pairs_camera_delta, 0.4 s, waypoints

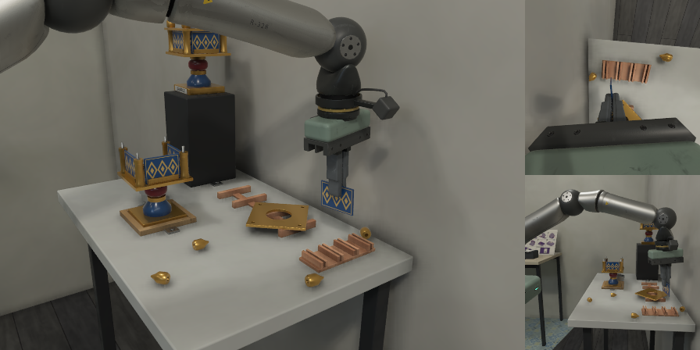R 121 20 736, 5 93 36, -71 29 -65, 2. Base. Camera 357, 1 -95 -32

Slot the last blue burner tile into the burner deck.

position x=-115 y=-65 z=+25 rotation rx=-1.5 ry=-25.0 rz=-8.1 grip=-2 | base forward=+0 left=+0 turn_left=+0.0
